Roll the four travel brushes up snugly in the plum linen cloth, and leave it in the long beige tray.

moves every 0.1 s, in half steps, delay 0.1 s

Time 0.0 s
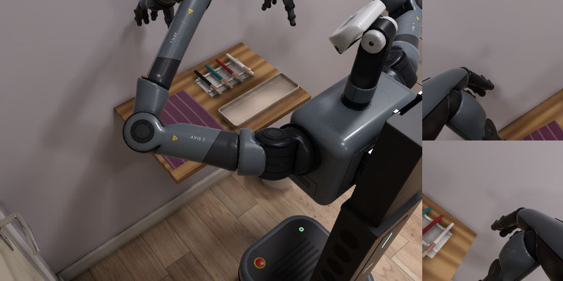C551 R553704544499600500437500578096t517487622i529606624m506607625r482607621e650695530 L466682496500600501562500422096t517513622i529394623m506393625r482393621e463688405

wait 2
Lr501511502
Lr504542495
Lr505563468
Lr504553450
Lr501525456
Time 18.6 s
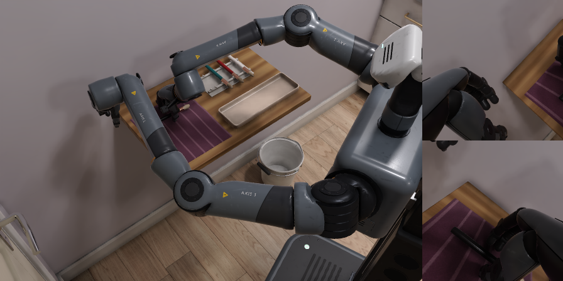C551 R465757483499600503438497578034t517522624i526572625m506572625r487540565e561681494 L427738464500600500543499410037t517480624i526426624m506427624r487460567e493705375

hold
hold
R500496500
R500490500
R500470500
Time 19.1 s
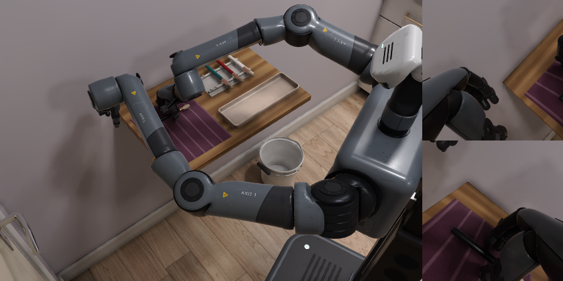C551 R465756483499600503438497578034t516521624i526572625m506572625r487540566e561681494 L427738464500600500543499410037t517480624i526426624m506427624r487460567e493705375

R505452503500504500500
R518444516500518500500
R532450532500536500500
R544470546498550499500
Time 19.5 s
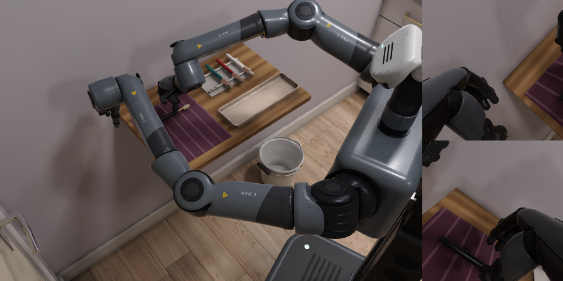C551 R467746486498600503446497584034t517521624i526572625m506572625r487540566e563676495 L427738464500600500543500410037t517480624i526426624m506427624r487460567e493705375

R552488553498558499500
R556496558498562499500
R556498558498562499500
R556498558499562497500
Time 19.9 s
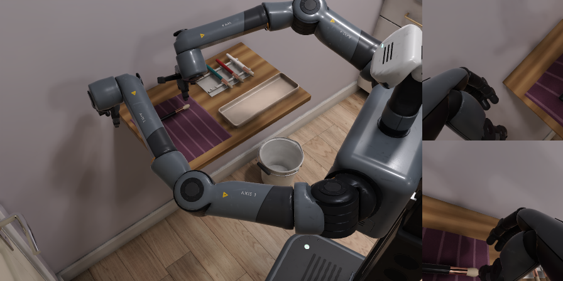C551 R478743497499600502485498599034t517521624i526572625m506572625r487540566e566673497 L427738464500600500543499410037t517480624i526426624m506427624r487460567e493705375

R556498558499562497500
R556498558499562497500
R558498559499562497500
R556498558498562499500
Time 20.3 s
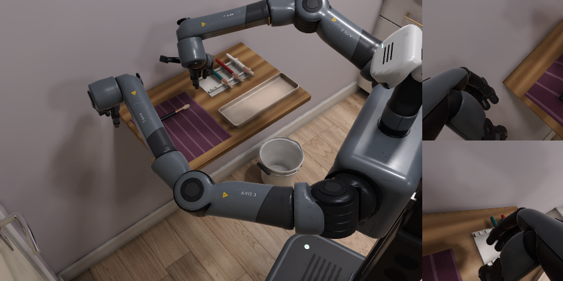C551 R490743510500600501530499595034t517521624i526572625m506572625r487540566e568674500 L427738464500600500543500410037t517480624i526426624m506427624r487460567e493705375

R556498558498562499500
R557504556499562497500
R552510553499556497500
R534528537500538500500
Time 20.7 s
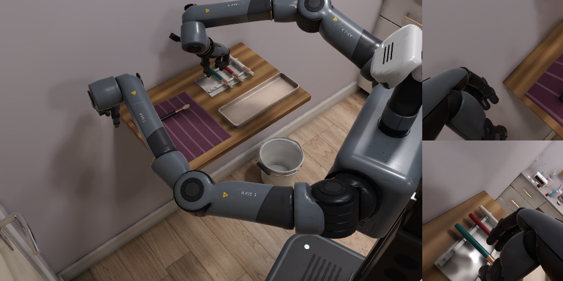C551 R502743522500600500570500572034t517521624i526572625m506572625r487540566e571677504 L427738464500600500543500410037t517480624i526426624m506427624r487460567e493705375

R517540518500520500500
R507530507
hold
R499500497500500500500
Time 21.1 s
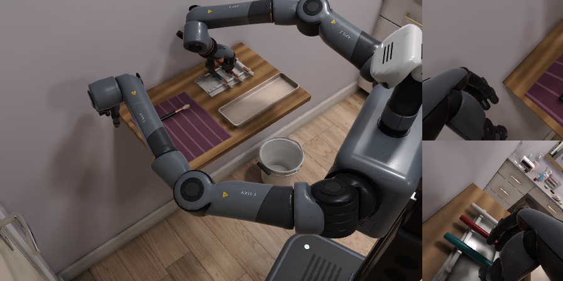C551 R506749526500600499579500561034t517521624i526572625m506572625r487540566e572681506 L427738465500600500543499410037t517480624i526426624m506427624r487460567e493705375

hold
R500502500t500504500i500497500m500496500
R500512500t500506500i500495500m500494500
R501522498t500506500m500494500
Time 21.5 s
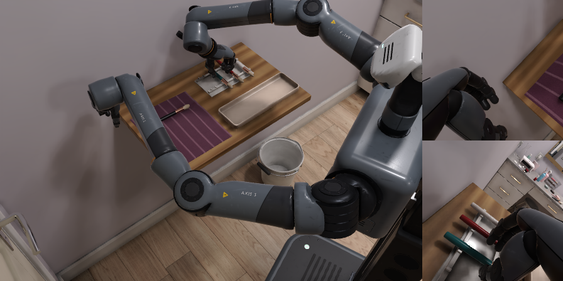C551 R505749526500600499579500561031t517523624i526571625m506570625r487540566e572681506 L427738464500600500543500410037t517480624i526426624m506427624r487460567e493705375

R501526498t500505500i500495500m500494500
R501524498t500505500i500495500m500494500
R500518500t500505500i500495500m500494500
R500510500t500505500i500495500m500494499
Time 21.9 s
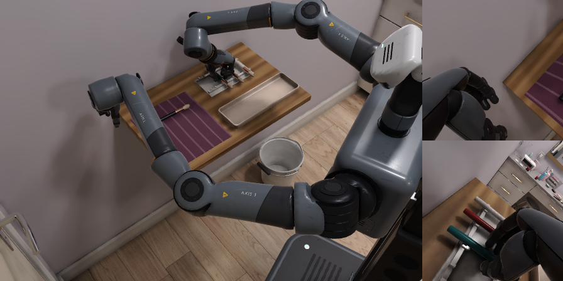C551 R506755525500600499579500562017t517530624i525565625m506563625r487540566e571684506 L427738464500600500543499410037t517480624i526426624m506427624r487460567e493705375

Rt500505500i500495500m500495499
Rt500505500i500495500
Rt500503499i500499500m500498499
Rt501507497i500499499m500496498r500500498
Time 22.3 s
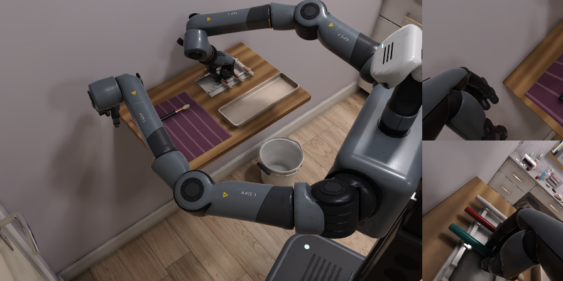C551 R506756525500600499579500562009t517533624i525559625m506559625r487540566e571684506 L427738464500600500543500410037t517480624i526426624m506427624r487460567e493705375

Rt501510496i500497498m500495497r500500497
R500496500
R500478500r500500497
R499458497500498500500r500500497
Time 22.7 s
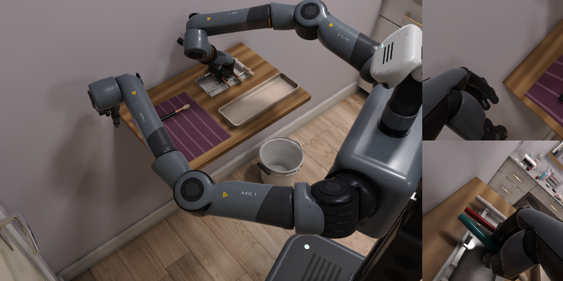C551 R506754526500600499579500561000t517542621i524557623m506555622r487540563e571683506 L427738465500600500543499410037t517480624i526426624m506427624r487460567e493705375

R491446488503488499500m500499500
R482446475506476499500r500500497
R467466458508460498500t500501500i500499500
R455488444510448499500r500501497
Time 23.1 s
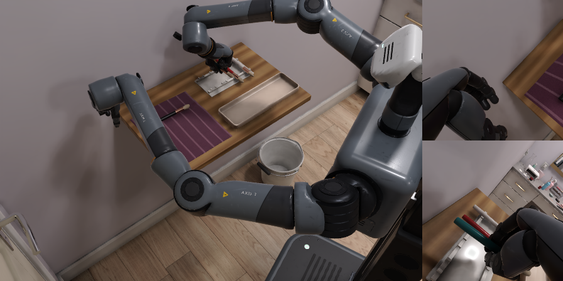C551 R503744522500600502571498571000t518543621i524557623m506554622r487540560e571678505 L427738465500600500543499410037t517480624i526426624m506427624r487460567e493705375

R449502438513442498500m500499500
R449504438513440498500t500502500i500499500
R450504436512440500500r500501499
R450502436512440500500i500498500m500499500
